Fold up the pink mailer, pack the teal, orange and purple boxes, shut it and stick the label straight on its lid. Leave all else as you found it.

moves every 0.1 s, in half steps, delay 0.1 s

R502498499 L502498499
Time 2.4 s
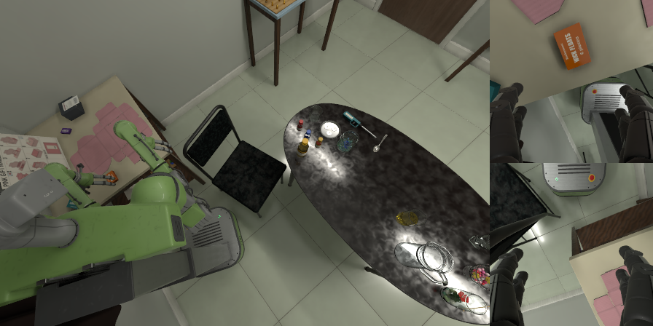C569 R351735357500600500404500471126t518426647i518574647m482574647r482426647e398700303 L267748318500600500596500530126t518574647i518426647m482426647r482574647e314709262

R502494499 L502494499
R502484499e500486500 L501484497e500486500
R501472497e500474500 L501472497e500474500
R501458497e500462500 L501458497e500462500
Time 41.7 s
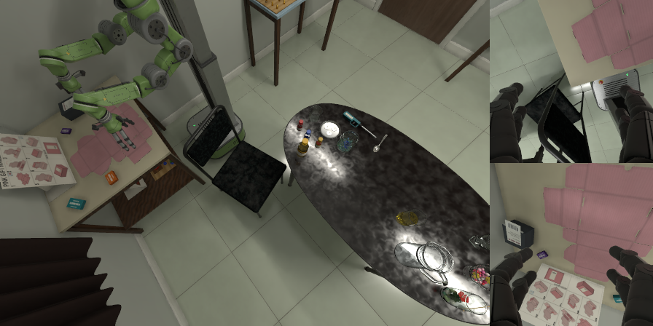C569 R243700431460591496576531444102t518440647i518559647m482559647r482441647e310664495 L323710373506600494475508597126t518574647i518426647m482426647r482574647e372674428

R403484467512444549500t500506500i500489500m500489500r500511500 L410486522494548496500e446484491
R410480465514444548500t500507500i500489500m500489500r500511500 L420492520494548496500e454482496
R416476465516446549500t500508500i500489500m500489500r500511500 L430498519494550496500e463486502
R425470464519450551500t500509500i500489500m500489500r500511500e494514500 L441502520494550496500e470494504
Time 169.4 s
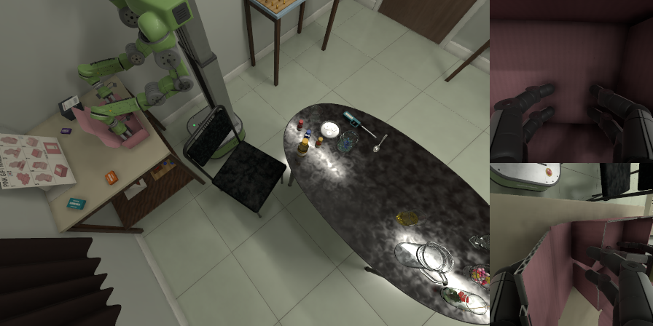C569 R258757452538579451549438438041t519471646i518528647m482527646r482471647e304712513 L279768405499600500562500421046t518531647i518469646m482468647r482531647e352709432

R528468463t500503500r500503499
R523478469 Lr500499501
R513490481 Li500491502
R497484499503500503500 Lm500499500
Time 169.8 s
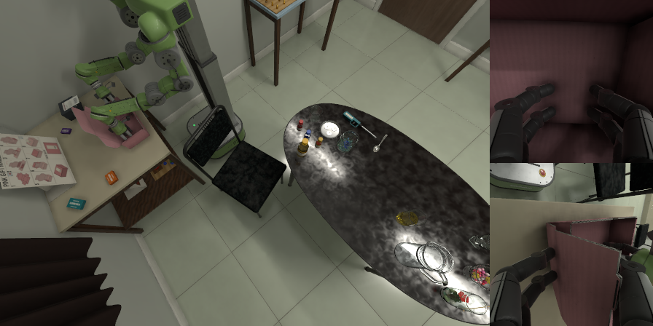C569 R263750445538579452549439438041t519471647i518528647m482527646r482471647e306709512 L279768405499600500562501421046t518532647i518469647m482470647r482531647e352709432

R484464516511500509500t499503499r500503499
R470450535514500510500r500503500 Lt500499500i500491502
R455452553 Lm500498500
R444464567t500501500r500500501 Li500491502
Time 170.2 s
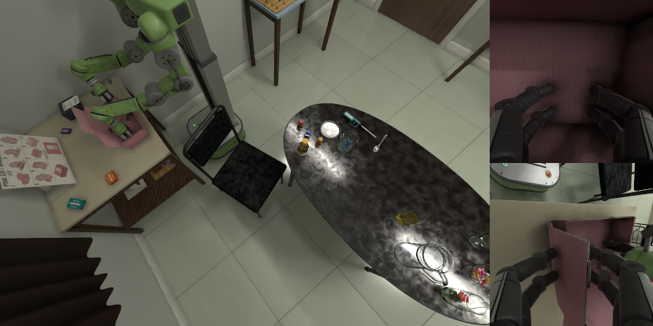C569 R261744449534583456551445435039t518473646i518528647m482527646r482473646e306705511 L279768405499600500562500421046t518531647i518469647m482470647r482531647e352709432

R437476576t501499500r500499500
R437490578
R440500573499500498500r500499500 Lm500499500
R446518566497500497500
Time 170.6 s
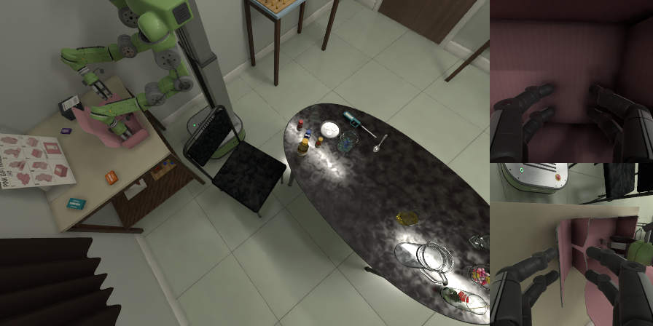C569 R250738462534584457552445434039t518473646i518528647m482527646r482473647e299698514 L279768405499600500562500421046t518531647i518469647m482469647r482530647e352709432

R450536559 Lr500500501
R461556547497500499500
R475572527497500497500
R491576509497500497500 Lr500501501
